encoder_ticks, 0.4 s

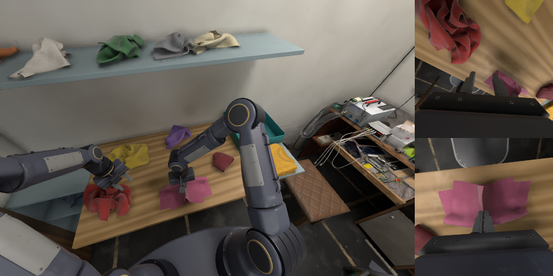R joints -10 57 22 104 -57 45 74, 409 -5 856, 0 0 -100, 1 100 0, 2. L joints 9 29 1 105 -15 45 36, 448 242 941, 0 -17 -98, 56 -82 14, 39. Torso joints 559. Base. Camera 50 -21 1572, 65 -19 -73, -28 -96 0
1936,2699,2296,3237,1402,2566,2886,2,2155,2382,2064,3242,1876,2561,2462,39,559,0,0,2048

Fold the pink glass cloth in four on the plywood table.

1947,2645,2345,3238,1446,2627,2857,1,2155,2383,2064,3242,1876,2559,2462,39,559,0,0,2048
